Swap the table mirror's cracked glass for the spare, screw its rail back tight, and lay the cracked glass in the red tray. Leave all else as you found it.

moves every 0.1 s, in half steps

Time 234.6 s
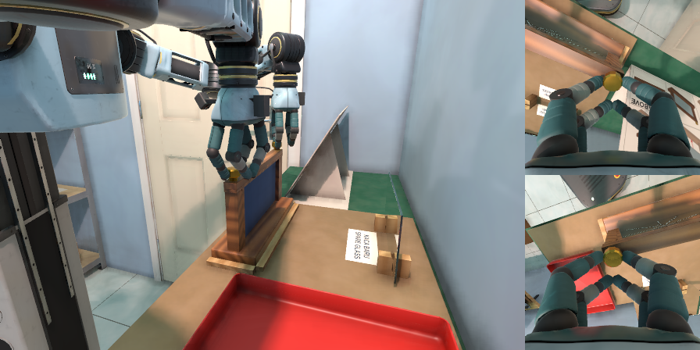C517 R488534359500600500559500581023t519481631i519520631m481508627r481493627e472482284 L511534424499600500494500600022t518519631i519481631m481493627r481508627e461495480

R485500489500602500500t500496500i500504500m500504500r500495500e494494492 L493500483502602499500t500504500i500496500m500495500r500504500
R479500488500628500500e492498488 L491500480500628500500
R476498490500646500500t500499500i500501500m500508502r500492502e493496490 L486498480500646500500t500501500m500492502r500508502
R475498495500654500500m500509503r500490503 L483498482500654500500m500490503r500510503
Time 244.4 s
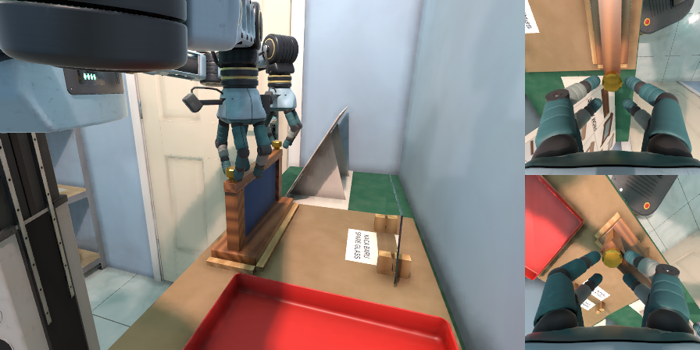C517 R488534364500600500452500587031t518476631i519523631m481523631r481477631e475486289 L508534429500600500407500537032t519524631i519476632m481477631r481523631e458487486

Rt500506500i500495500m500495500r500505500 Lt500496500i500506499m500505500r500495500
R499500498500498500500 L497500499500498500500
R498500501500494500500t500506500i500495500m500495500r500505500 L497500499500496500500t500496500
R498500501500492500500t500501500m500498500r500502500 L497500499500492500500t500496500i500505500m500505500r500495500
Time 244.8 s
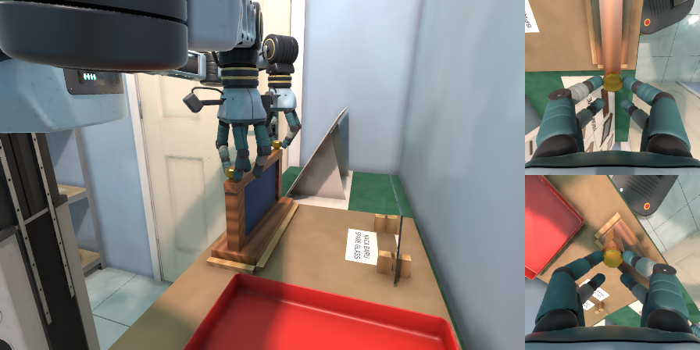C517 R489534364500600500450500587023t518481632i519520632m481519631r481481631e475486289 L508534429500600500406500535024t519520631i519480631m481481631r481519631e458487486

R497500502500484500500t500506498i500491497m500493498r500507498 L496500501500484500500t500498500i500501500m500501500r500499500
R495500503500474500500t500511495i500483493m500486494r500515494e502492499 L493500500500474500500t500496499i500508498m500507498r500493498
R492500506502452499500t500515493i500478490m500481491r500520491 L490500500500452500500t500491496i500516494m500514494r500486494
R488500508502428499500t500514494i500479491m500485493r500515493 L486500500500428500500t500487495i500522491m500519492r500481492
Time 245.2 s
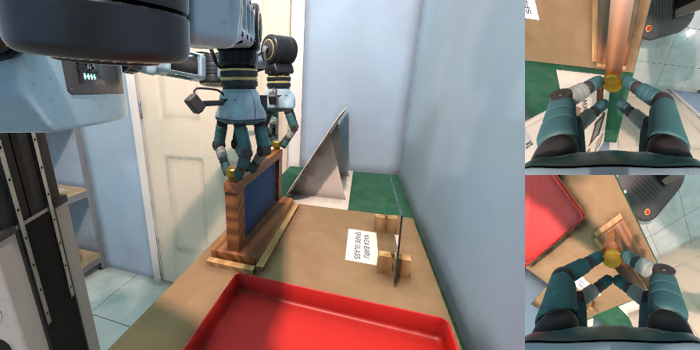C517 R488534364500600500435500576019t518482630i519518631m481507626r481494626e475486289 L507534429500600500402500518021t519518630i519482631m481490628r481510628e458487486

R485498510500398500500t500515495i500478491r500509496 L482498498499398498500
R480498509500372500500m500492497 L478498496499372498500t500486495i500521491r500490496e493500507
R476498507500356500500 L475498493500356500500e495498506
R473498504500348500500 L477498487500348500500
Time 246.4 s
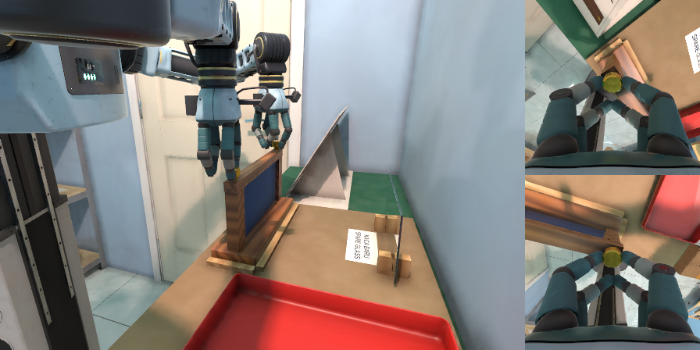C517 R480534361500600500504500400020t519482631i519518631m481506627r481494627e473484286 L503534421500600500566500425020t518518630i519482631m481494627r481505627e459490484

R503498476500346500500t500511496i500484494m500497499r500503498e488486479 L517498486500346500500
R507498478501346502500i500485495r500502499 L520498491500346500500
R512500479501346502500t500510497m500498499 L521498495502346499500
R516498484500346500500i500486495m500499499r500501499 L521498502502346499500
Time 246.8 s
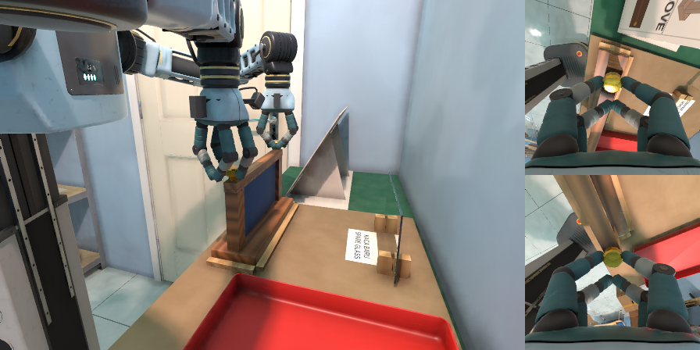C517 R482534358499600500580501440020t519482631i519519631m481507627r481493627e471482283 L507534419500600500600500504020t518518630i519482631m481494627r481505627e462492480

R519498489500346500500t500509497 L520498508500346500500
R520498494500346500500 L518498512500346500500
R522500500500346500500i501486495m500499500r500501500 L516498516500346500500
R521500505500346500500i501485495 L511498519502346499500
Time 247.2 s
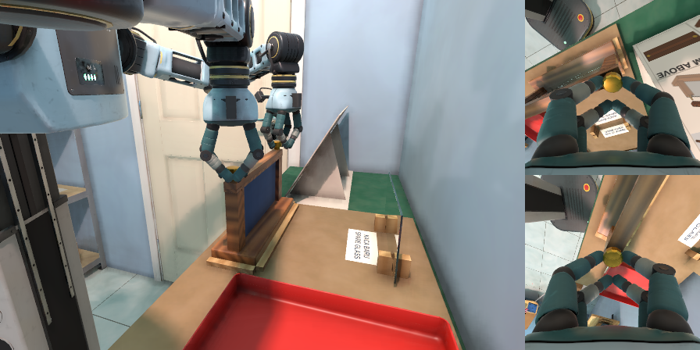C517 R486534357499600500597501523020t519483631i519519631m481507627r481493627e471482282 L510534421499600500561501580020t519518630i519482631m481494627r481505627e462493479

R520498511500346500500t499510497i501484494m500498499r500503499e510492515 L506498523502346499500
R516498513500354500500 L503498522502354499500
R510498510500394500500t500509497i501485495r500502499 L500498517500394500500
L498498508500442500500
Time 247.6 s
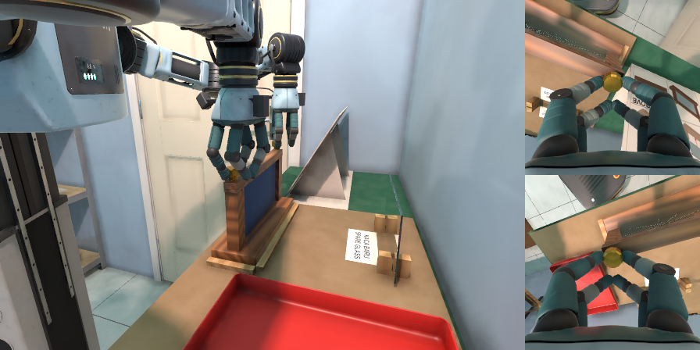C517 R488534359499600500556501583020t519483631i519519631m481507627r481493627e473481284 L511534425499600500490500600020t519518630i519482631m481494627r481505627e461495480

Rt500508497i501486495m500499500r500500499
hold
R497500499502498499500i501487495m500501500 L497498499
Rt500509497i501485494m500499499r500502499
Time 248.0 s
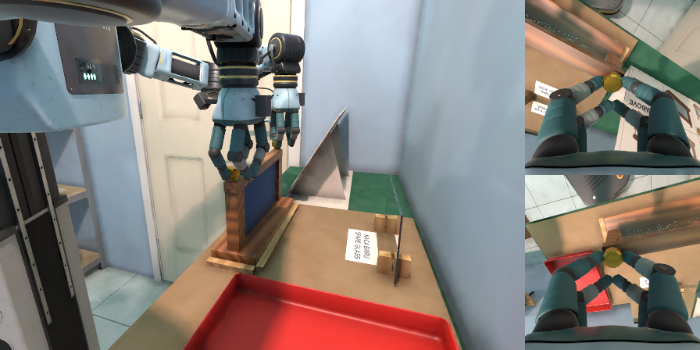C517 R488534359500600500552501586020t519483631i519519631m481507627r481493627e473481284 L511534425499600500485500599020t519518630i519482631m481494627r481505627e461495480

Rt500510497i501483494m500497499r500504499
Rt500512496i501481493m500494498r500506498
R497498499500504500500t500506498i501490497m500497499r500502499 L497498499500504500500t500493498i500511496m500504498r500496498
R496500498500512500500t500499500i500501500m500501500r500499500 L499500498500510500500t500501500i500499500m500499500r500499500
R495500496500530500500t500497500i500502500m500503500r500497500 L497500495500530500500t500502500i500498500m500498500r500502500
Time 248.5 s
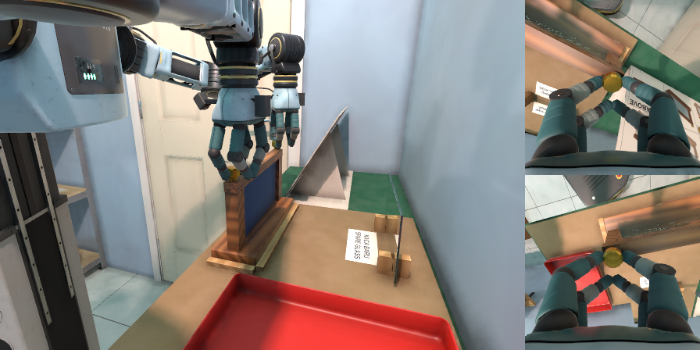C517 R488534359500600500553500585021t519482631i519520631m481507627r481493627e472481284 L511534425499600500487500599021t519518630i519481631m481493627r481506627e461495480

R493500493500554500500t500496500i500504500m500505500r500495500 L498500489500554500500t500504500i500496500m500496500r500504500
R489500491500586500500t500495500i500505500m500510502r500491502 L495500486500586500500t500504500i500496500m500496500r500505500
R482500488500618500500m500511503r500489503 L494498480500616500500i500497500m500497500
R478500489500640500500t500498500i500501500m500510503r500489503 L489498481499638498500t500501500i500499500m500492502r500510502
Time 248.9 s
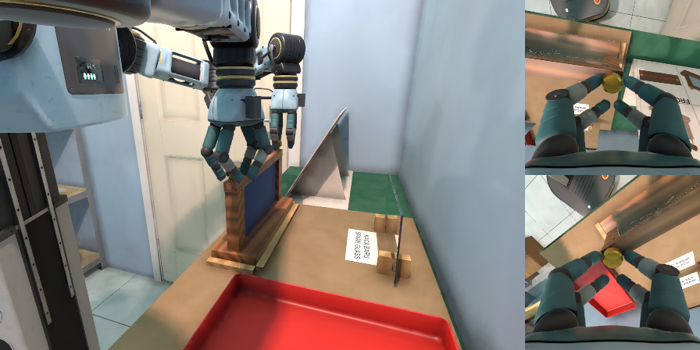C517 R487534358500600500583500556031t519477631i519524631m481515629r481486628e472482283 L511534423499600500529500596030t519523630i519477631m481489627r481510627e462494479

R475498493500650500500m500508502r500492502 L484498480499650498500m500490503r500511503
R474498498498654501500r500495502e499500498 L480498485500656500500m500490503r500510503
R473498504498656501500r500497501e502498503 L478498489500656500500t500501500m500493502r500507502
R475500510498656501500 L475498493500656500500m500496501
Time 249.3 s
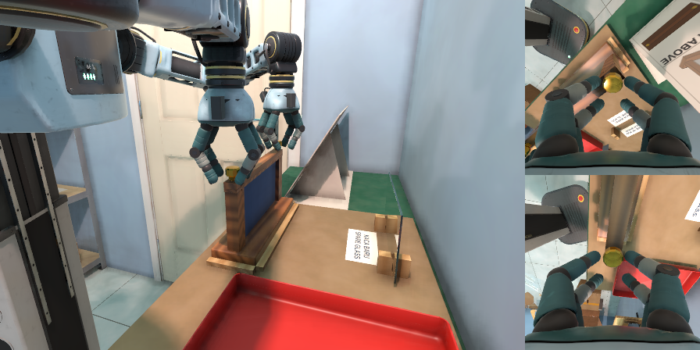C517 R484534357500600500599500484031t519477631i519524631m481522631r481478631e471482282 L509534420500600500587500550030t519523630i519477631m481480630r481520630e462493479

R477500513499656498500r500499500 L474500498500656500500t500501501m500497501r500503501
R481500518499656498500r500499500 L473500504500656500500
R485498520499656498500 L474500508500656500500
R491498523500656500500 L477498513500656500500
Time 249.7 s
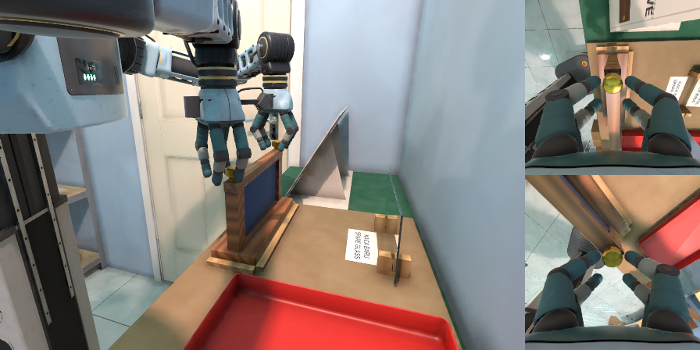C517 R480534360500600500539500408031t519477631i519524631m481523631r481477631e472483284 L504534420500600500589500453031t519524631i519477631m481477631r481523631e461491482

R497500524500656500500 L481498518500656500500
R501500523500656500500 L486498522500654500500
R506500523500656500500e512498521 L490500521500654500500
R511498519499656498500e511498519 L496500522500656500500
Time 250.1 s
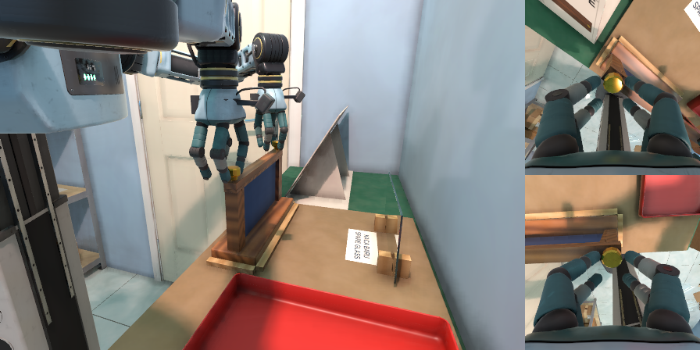C517 R480534364499600500453500412031t519477631i519524631m481523631r481477631e474484288 L502534423500600500520500402031t519524631i519477631m481477631r481523631e458490485

R516498516499656498500 L501498523500656500500
R518500512499656498500 L506498523500656500500
R520500508502656499500 L511498519500656500500
R523500501501656497500 L516500516500656500500
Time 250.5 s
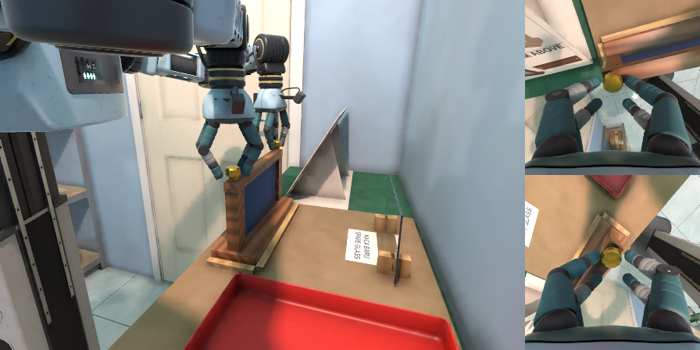C517 R484534366500600500402500481031t519477631i519524631m481523631r481477631e476485290 L503534427500600500436500423031t519524631i519477631m481477631r481523631e456488487

R523498494501656497500 L518498512500656500500
R519500489500656500500 L520498508500656500500
R517500486500656500500 L521498502500656500500
R513500487500628500500 L518498498502630499500
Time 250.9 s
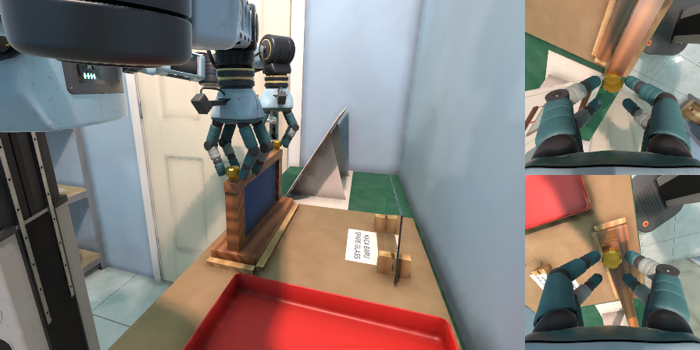C517 R487534365500600500417500556031t519477631i519524631m481523631r481477631e475486290 L506534429500600499400500490031t519524631i519477631m481477631r481523631e457487487

R508498490500582500500 L511498498502582499500
hold
hold
L497500499
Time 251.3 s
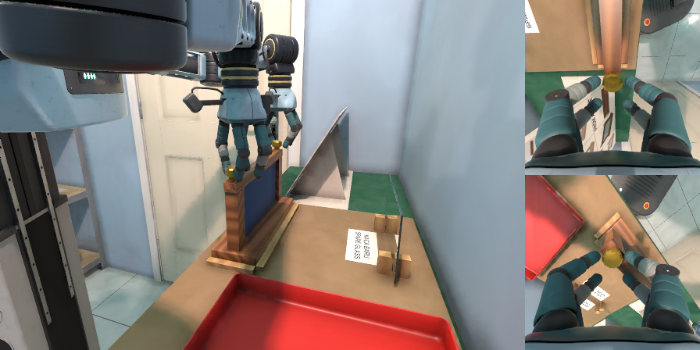C517 R489534364500600500452500588031t519477631i519524631m481523631r481477631e475487289 L508534429500600500407500537031t519524631i519477631m481477631r481523631e458487486

hold
Rt500505500i500494500m500496500r500505500 Lt500494500i500505500m500505500r500495500
R497500499500498500500
Rt500505500m500496500 L497500499500498500500t500494500r500495500
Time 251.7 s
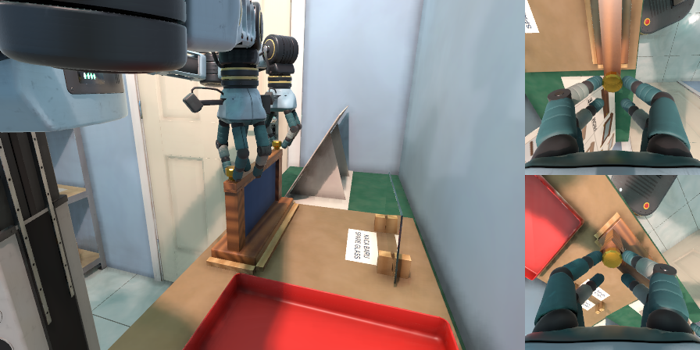C517 R489534364500600500451500587023t519480631i519520631m481520631r481480631e475487289 L508534429500600500407500537023t519519632i519480631m481480631r481520631e458487486

R497500499500494500500t500502500i500495500m500496500r500505500 L497500499500496500500t500496500i500502500m500505500r500495500
R497500499500492500500t500503499i500495498m500497499r500504499 L497500499500492500500t500494498i500508498m500507498r500493498
R497500502500484500500t500508497i500487495m500490496r500511496e502494499 L496498501500484500500t500490495i500516494m500514494r500486494
R497500502500474500500t500513495i500480491m500483493r500517493 L494498499500474500500t500486494i500522491m500518492r500482492e498494504
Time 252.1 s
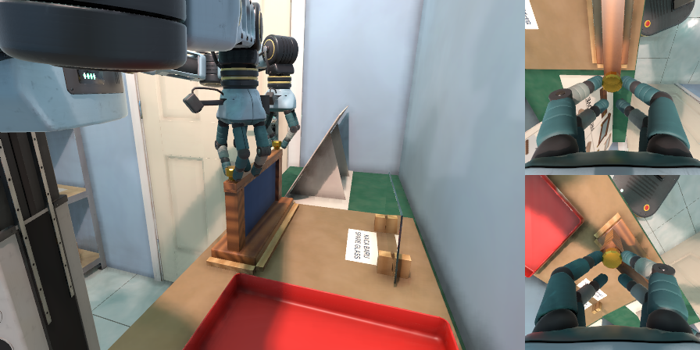C517 R488534364500600500446500584021t519481631i519518631m481514629r481487629e475486289 L508534429500600500405500531020t519518631i519481631m481490628r481510628e458487486

R493498505500452500500t500514495i500479491m500483493r500517493 L490498500500452500500t500487495i500520492m500513494r500486494
R490498507500430500500t500515495i500478491 L487498499499428498500t500486495i500522491m500509496r500491496
R484498509502398499500t500514495 L482498498499398498500
R480498509502372499500 L478498496499372498500r500492496
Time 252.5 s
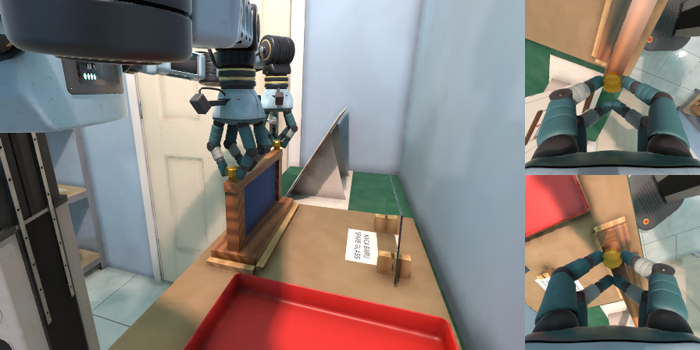C517 R487534365500600500416500554019t519482631i519518631m481506626r481495627e475486290 L506534429500600500401500489020t518517631i519482631m481494626r481506627e457486487

R476498507500356500500 L477498491500356500500
R473498504500348500500 L478498486500348500500
R473498496500346500500 L481498484500346500500
R473498492500346500500 L485498479500346500500
